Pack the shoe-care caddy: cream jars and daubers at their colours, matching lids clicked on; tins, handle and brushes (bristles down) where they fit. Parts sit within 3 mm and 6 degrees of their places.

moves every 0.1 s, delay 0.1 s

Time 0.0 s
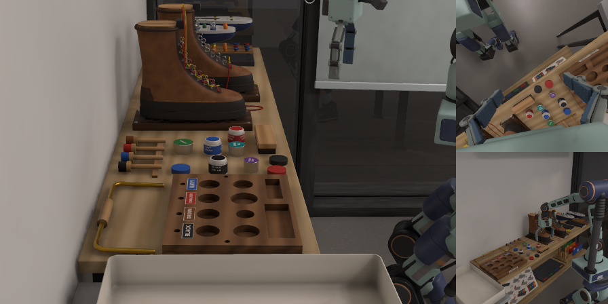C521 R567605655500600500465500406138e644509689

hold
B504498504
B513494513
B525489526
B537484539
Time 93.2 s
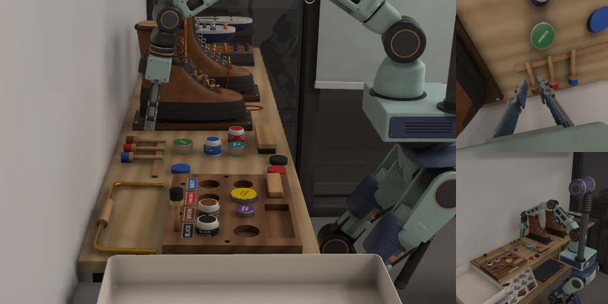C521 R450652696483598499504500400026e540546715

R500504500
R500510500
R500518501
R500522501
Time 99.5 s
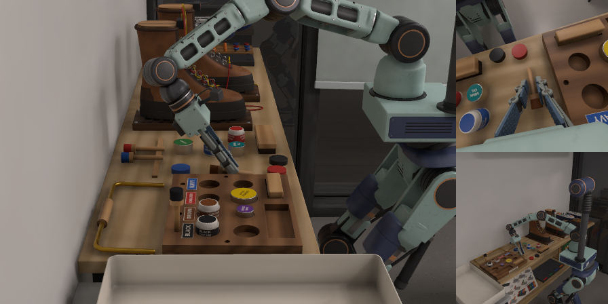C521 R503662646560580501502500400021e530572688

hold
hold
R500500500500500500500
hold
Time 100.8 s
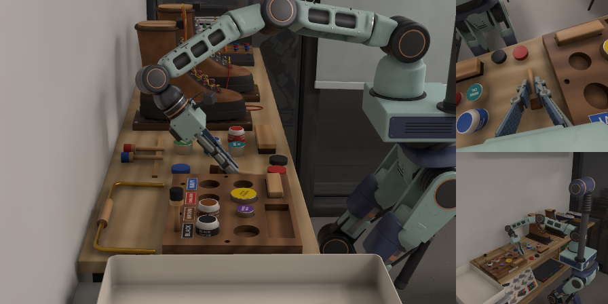C521 R503663646564576501502500400011e529578686

hold
hold
R500499500
R500494500
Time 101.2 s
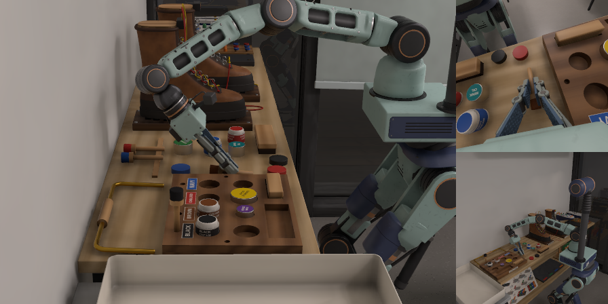C521 R503663646564576501502500400010e529578686

R500486499
R499473496500500502500
R497463492500500505500
R495463484500500511500
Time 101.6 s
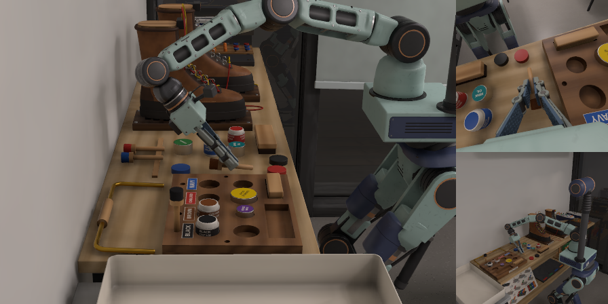C521 R503656645564577501502500400010e530574687

R492468476500500515500
R491476472500499517500
R490483470500500519500
R490490471499500519500
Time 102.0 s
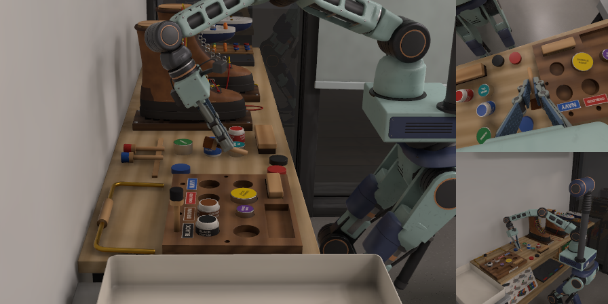C521 R499642636546589502502501400010e537558684

R490492471499500519500
R490495472500500518500
R490496471500500519500
R490498472499500519500e517484490
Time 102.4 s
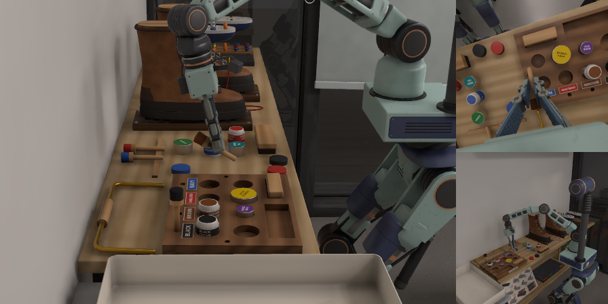C521 R495639623520598501502501400010e545548678

R490498472499500518500e516487489
R490500471499500518500e517489485
R490500470499500519500
R490501472500500519500
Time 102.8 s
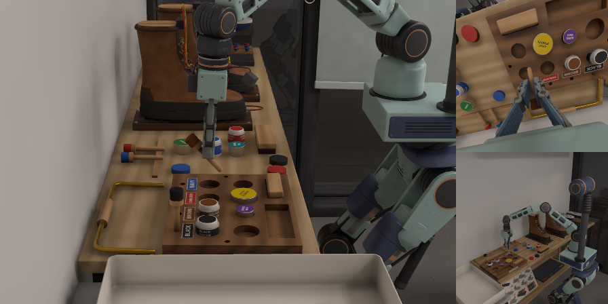C521 R491638610492600501502501400010e553542672

R489500472500500519500
R490501471500500519500
R490502472499500519500
R490503471499500519500
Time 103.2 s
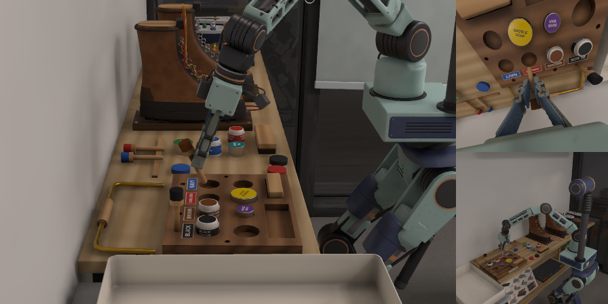C521 R486638598464593500502501400010e561541663

R490504472500500519500
R490505473500500518500
R491508476500500517500
R494510483500500512500
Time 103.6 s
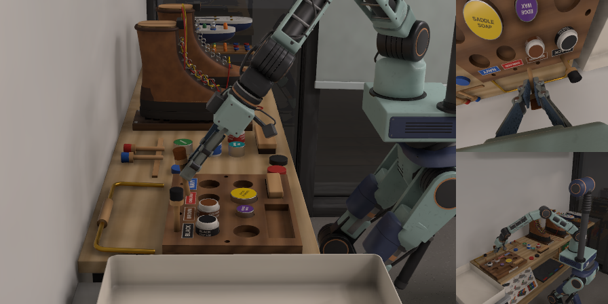C521 R482640585440580499502501400010e570545650

R496511489500500508500
R497509496
R499508499
hold
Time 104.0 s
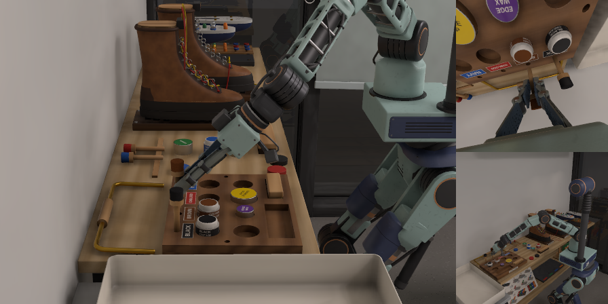C521 R480644580430571499502501400010e574551642

hold
hold
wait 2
R501502500
R502504500
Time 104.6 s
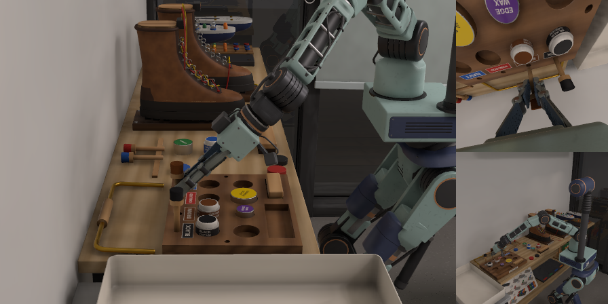C521 R480645580430572499502501400010e574552642

R502505500
R501505499
R500505500
R500505500
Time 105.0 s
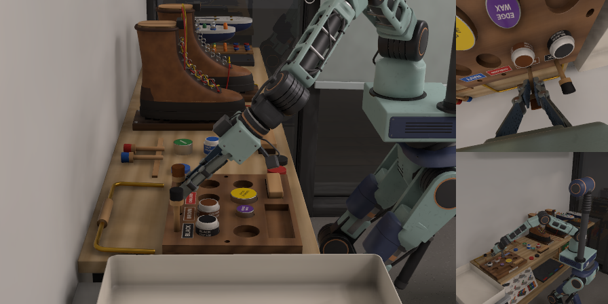C521 R481647580430572499502501400010e574552641

R500505500
R500505500
R500505500
R500504500
